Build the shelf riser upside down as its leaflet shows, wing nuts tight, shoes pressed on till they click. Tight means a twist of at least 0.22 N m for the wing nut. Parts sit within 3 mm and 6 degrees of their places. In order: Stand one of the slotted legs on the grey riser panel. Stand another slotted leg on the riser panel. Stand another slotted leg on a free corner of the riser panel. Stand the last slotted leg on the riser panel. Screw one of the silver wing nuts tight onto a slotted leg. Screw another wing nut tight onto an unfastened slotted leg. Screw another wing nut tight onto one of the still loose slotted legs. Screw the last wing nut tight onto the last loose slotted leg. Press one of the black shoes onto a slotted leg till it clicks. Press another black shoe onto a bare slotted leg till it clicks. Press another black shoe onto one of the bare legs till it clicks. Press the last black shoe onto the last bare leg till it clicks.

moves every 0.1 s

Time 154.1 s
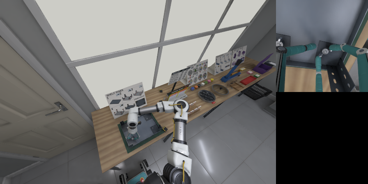C549 R485736311496599487521488403039t500476700i520523699m478493696e574642333

R499461495501490501500i495519498m501504501
R502455499501495501500i500486501m498515504
R507453502501495500500t500499500i502479501m497517504
R516457503503490501500i502481501m500514502
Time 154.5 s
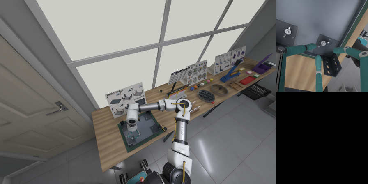C549 R486722312496599487531489406039t500476700i518525699m478504699e576637332

R525465505505484501500i503487500m501508501
R531476507506480501500
R533485508506479500500
R538491509507476500500
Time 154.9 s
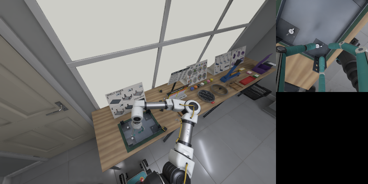C549 R496712316496600493552496414036t500475700i521512699m479512700e587636327

R543493510508473500500e544511477
R549494512510469499500e549514472
R552494513510467498500e550518468
R554495514510466496500
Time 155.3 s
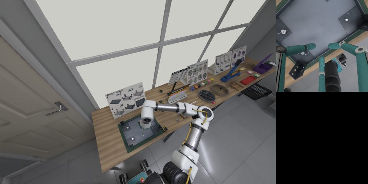C549 R514709320497600503579505439036t500475700i521512699m479512700e605639316

R555495513510465495500
R556496513510465493500
R557497514510466492500
R558498515510467490500
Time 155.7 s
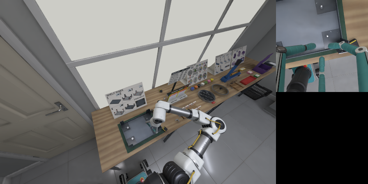C549 R534708326499599515598504479036t500475700i521512699m479512700e621650303

R559499515509467488500
R561500516509467486500
R562501516509467485500e526541448
R563502516508468483500e521541448
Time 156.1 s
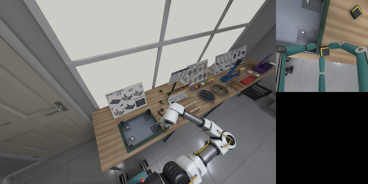C549 R557708334505596527597489520036t500475700i521512699m479512700e633663285

R563504516507469481500e518536447
R562505517507470480500e516523443
R562508515506471479500e514515441
R560510515505472478500e511512443
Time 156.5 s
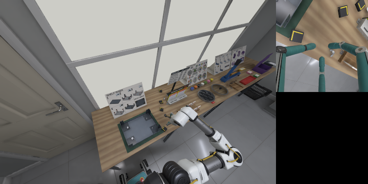C549 R580711342514591539578466552036t500475700i521512699m479512700e638673266

R555514514505472477500e506513446
R544522511504473476500e505509451
R533530507504474476500
R518538503502477478500e502500467
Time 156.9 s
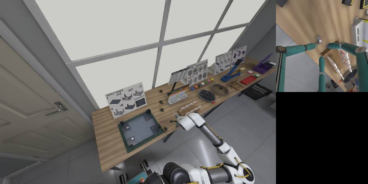C549 R598718347524583550544445571036t500475700i521512699m479512700e641676248

R507541500502480481500e501498477
R500529499501487487500e501498489
hold
hold
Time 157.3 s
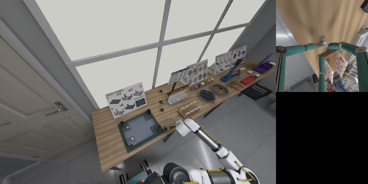C549 R601729348529578556519438576036t500475700i521512699m479512700e641675243

hold
R499499499
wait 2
R504501507490500505500
R508502516480500511500
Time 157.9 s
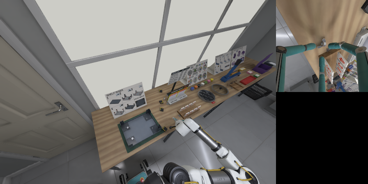C549 R601729349528580553520441578036t500475700i521512699m479512700e641675245

R511503523473500514500e499488545
R511504524472500515500e496488550
R511504523473500515500e492487552
R510505522474500515500e490485552
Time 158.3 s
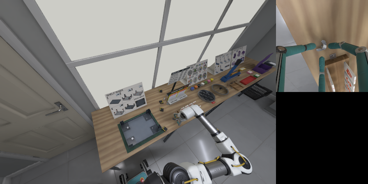C549 R604733355512597522528475593036t500475700i521512699m479512700e640670262

R508507519479500512500e490488543
R506511513485501508500
R504514507492501504500
R501514502
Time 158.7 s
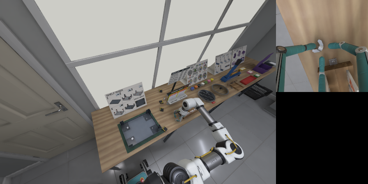C549 R606737359500600500530500595036t500475700i521512699m479512700e636666274

R501508502
R501500503
R501495505
R501493505
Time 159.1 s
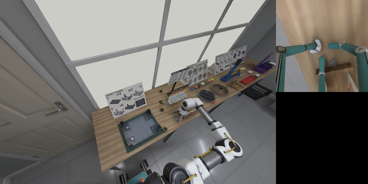C549 R606739360500600500530500595036t500475700i521512699m479512700e636665276

R501493505
R502493505
R502495506
R502496507
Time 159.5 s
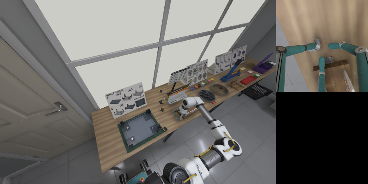C549 R607737363500600500530500595036t500475700i521512699m479512700e635665277

R502498508
R502499507
R502499506
R502499505
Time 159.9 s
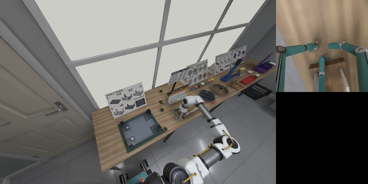C549 R608737366500600500530500595036t500475700i521512699m479512700e634664280

R499497499
R497496491
R496494486
R495493485
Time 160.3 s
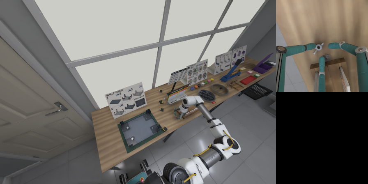C549 R607736364500600500530500595036t500475700i521512699m479512700e635664279

R496495489
R498497494
hold
hold
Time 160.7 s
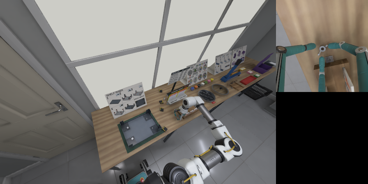C549 R607736362500600500530500595036t500475700i521512699m479512700e636665277

hold
hold
R500502499500508500500
R501506500500516500500
R501511500500515500500
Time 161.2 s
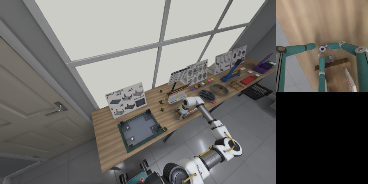C549 R607736362500600500535500594036t500475700i521512699m479512700e636665277

R500512499500509500500t500503500i498499500m503499500
R500509499t500505500i496498500m505498500
Rt500505500i496498500
Rt500505500i496498500m504497500
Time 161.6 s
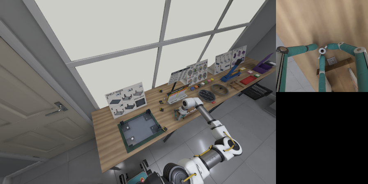C549 R607740362500600500545500589027t500480700i518511699m483510700e635664277

Rt500505500i496498500m504497500
Rt500505500i496498500m504497500
Rt500505500i496498500m504498500
Rt500505500i496498500m505497500
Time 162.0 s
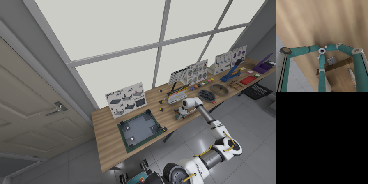C549 R607740362500600500545500589017t500486700i513508699m488507700e635664277

Rt500500499i496497500m501500500
Rt500500499i496497500
Rt500504499i498498499m504497499
Rt500509498i494496497m509494497
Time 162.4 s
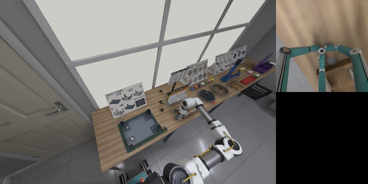C549 R607740362500600500545500589015t500486700i512507700m488507700e635664277

R499497498t500511497i491494496m512492495
R499492498
R499486499i490493496m510493496e498502502
R499482499e498504502
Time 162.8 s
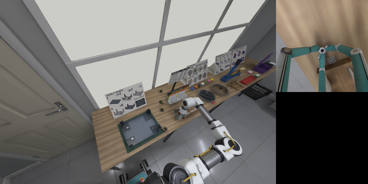C549 R607738362500600500545500589013t500487699i512508700m490506699e635664277

R499482499i489493496e499502503
R499487498t500510497m510493496
R500493498m511493496
Ri489492496
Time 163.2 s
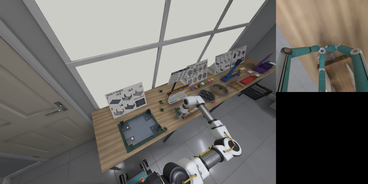C549 R607734363500600500545500589013t500488699i511508700m490506700e635665277

Ri489491495
Rt500510497m512492495
Ri488491495
Rt500511496
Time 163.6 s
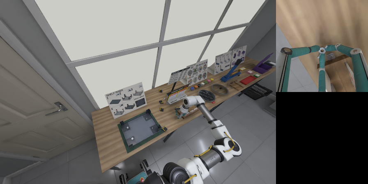C549 R607734362500600500545500589012t500488700i511508699m490506700e635665277

R489493498504500499500m513492495
R472483497512501498500t500512496i487491494
R454477496520501496500
R441476495525501496500i486490494m513491494
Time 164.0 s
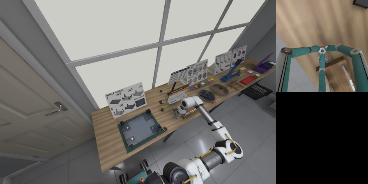C549 R599730363502599512546488588012t500488699i511508699m490506700e636666274

R433479493527501496500i487490494e502506489
R431481491525501497500e499504500
R431483487520501497500e495498515
R432485482513501498500
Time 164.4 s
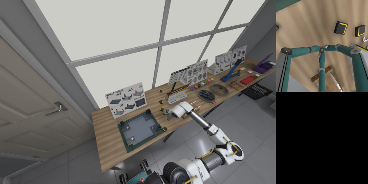C549 R575722362508590542546459579012t500488699i511508699m490506699e636667274

R435488474504501499500
R438491467494501501500
R443493462486502501500
R447497460480502501500
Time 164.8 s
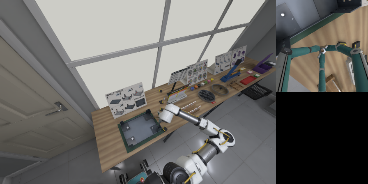C549 R553719352509591540547461579012t500488699i511508699m490506699e629659292

R452502460476502501500
R457508463474502502500e469484540
R468519471476502502500
R481531484479502502500m514493494
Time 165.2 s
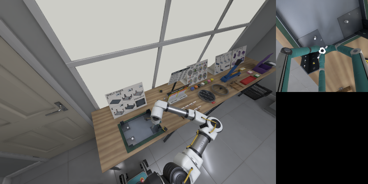C549 R539722338509599514549483586012t500488699i511508699m490506699e617653307

R492532493485501501500
R498520498
hold
Ri486490494m513492495
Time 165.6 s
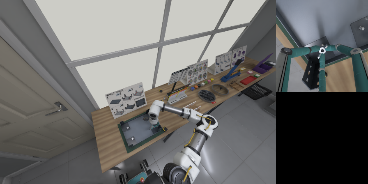C549 R536732334508600497550498587012t500488699i512507699m491506699e615654310

hold
R499499499
hold
hold
R500502498500500502500
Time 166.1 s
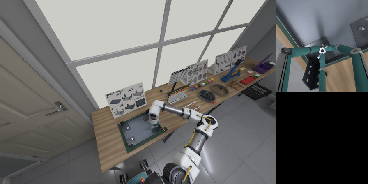C549 R536732334508600498550498587012t500488699i512507699m491506699e615654310

R501506498501500503500
R501508498
R500507498
R499506499
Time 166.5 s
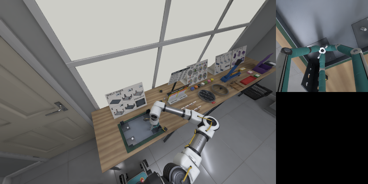C549 R536734334505600498550499587012t500488699i512507699m491506699e616656308

R500506499
hold
hold
R499499499m512491495
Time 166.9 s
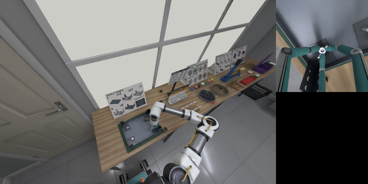C549 R536736334505600498550499587012t500488699i512507699m491506699e616656308

hold
hold
R499501499
R499503499500501500500
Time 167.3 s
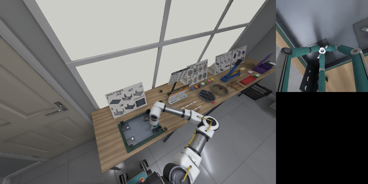C549 R536736334505600498550499587012t500488699i511508699m490506699e616656308

R499503499500507500500
R499501499501513500500
R499500499501516500500m514491494
R499500499501518500500
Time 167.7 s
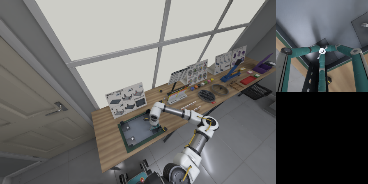C549 R536737334505600498560498580012t500488699i511508699m490506700e616657309

R499500499501518500500
R499500499501518499500
R499500499501518499500
R498500499501517499500
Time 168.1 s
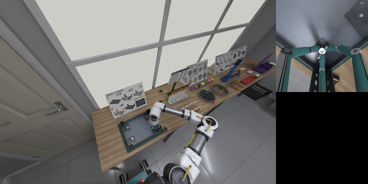C549 R536737334505600498575497566012t500488699i511508699m490506700e616657309

R498500499500512497500
R497500499499506495500
R497500500498502493500
R497500500498501492500t500508498i491492496m510493496
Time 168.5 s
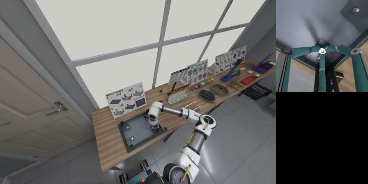C549 R535737334509600497583494556012t500488699i511508699m490507700e613656312

Rt500503499i497497499m504497499e488495510
Rt500499500i501500500m499500500
R499499499500500499500i501500500
Rt500498500i502500500m499500499
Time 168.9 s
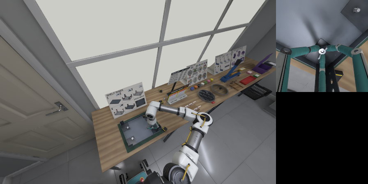C549 R535738334515599495583490556015t500487699i512509699m488508700e610655315

Rt500498500i502501500m498501500
Rt500494500i506502500m494503499
Rt500491500i511504500m490505499
Ri508503500m493503499
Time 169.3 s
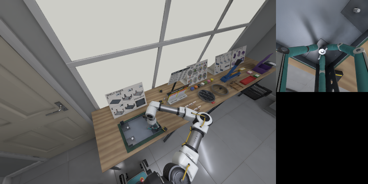C549 R535738334515599495583490556025t500482699i516510699m484510700e609655315

Rt500496500i503501500m497501500
hold
hold
R500488498t500495500i503502500m496502500
R500478499499497500500
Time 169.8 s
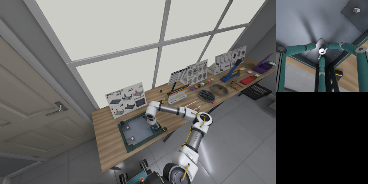C549 R535737334515599495583490556038t500474700i522513699m478513699e610655315

R498479499497481501500
R496488500494464501500
R494496500492452501500
R494498501492448501500e494497505
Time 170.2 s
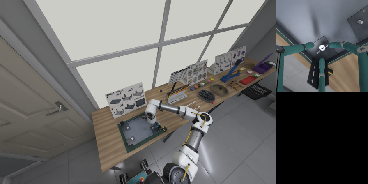C549 R534732335516599495557495582045t500471700i525514699m475514699e608654316

R494499501491447502500
R494498501491447502500
R494499500491447502500
R494498500491448502500
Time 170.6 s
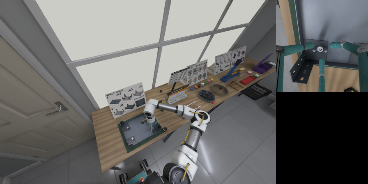C549 R532732335517598495494507600045t500471700i525514699m475514699e606653318

R494498500490448502500e496499504
R494498501491451502500e495498504
R496498501494466501500e498498502
R498498499497483501500
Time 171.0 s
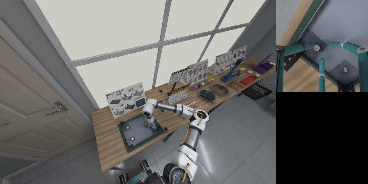C549 R531731335518598494440516578045t500471700i525514699m475514699e604652319

hold
hold
hold
R492500504
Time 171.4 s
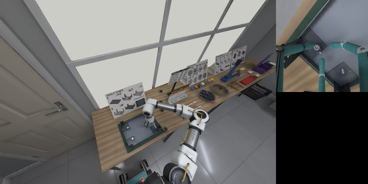C549 R531731335518598494436516575045t500471700i525514699m475514699e604652319

R485502508
R486506508
R492509503
R498511499
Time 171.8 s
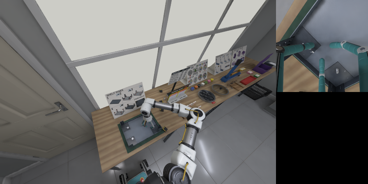C549 R527734338518598494436516575045t500471700i525514699m475514699e600652322

R500511499
R500508504
R500503507
R502500509
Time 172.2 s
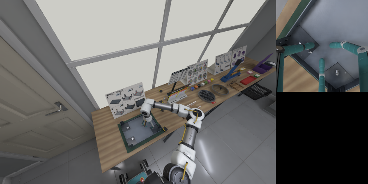C549 R527737340518598494436516576045t500471700i525514699m475514699e600654323

R504499509
R507499508
R508498507
R511498505
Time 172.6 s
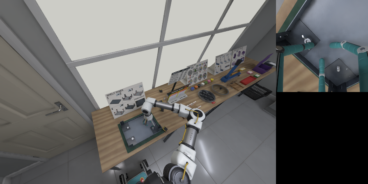C549 R529737343518598494437516576045t500471700i525514699m475514699e601654322

R512499503
R513499500
R512500497
R510499493
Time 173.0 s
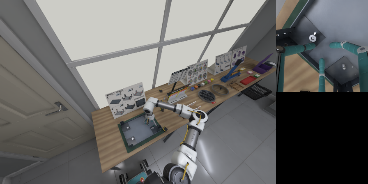C549 R533737343518598494437516576043t500474699i525514699m475514699e604654319

R508499490
R505499488t500495501
R502499487t500494501
R499499486t500494501
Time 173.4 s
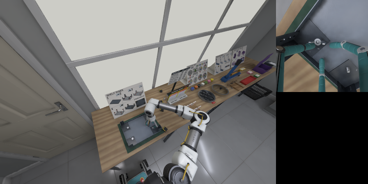C549 R535737340518598494436516575044t500473699i525514699m475514699e606655318

R496499486t500494501
R493499487
R490499490e494495504
R488498493e491497506
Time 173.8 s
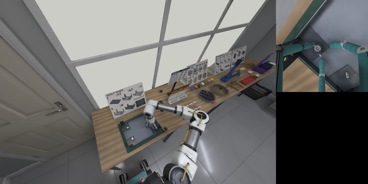C549 R533737336518598494436516575047t500468700i525514699m475514699e605655318

R487498495t500500501e492497506
R487499498t500502500
R488499501
R489498504t500504499
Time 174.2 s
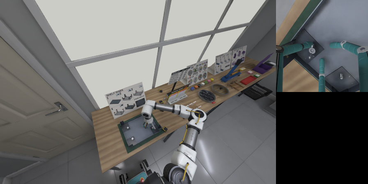C549 R529737336518598494436516575048t500467701i525514699m475514699e602653321

R491498506t500505499
R494499509t500506498
R497499510t500506498
R500499511t500506498
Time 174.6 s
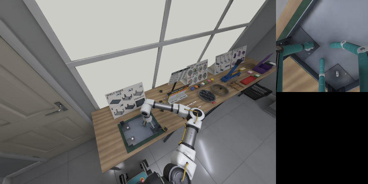C549 R527737339518598494436516575046t500469699i525514699m475514699e599653322

R503498511t500506499
R506499510
R509499509t500505500
R511499506t500503500
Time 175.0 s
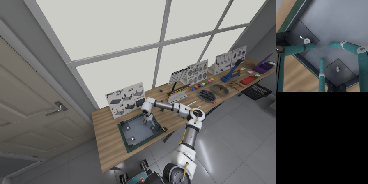C549 R529737342518598494437516576043t500474699i525514699m475514699e600653322

R512499503t500501500
R513499500
R512499497t500497500
R511499494t500496501
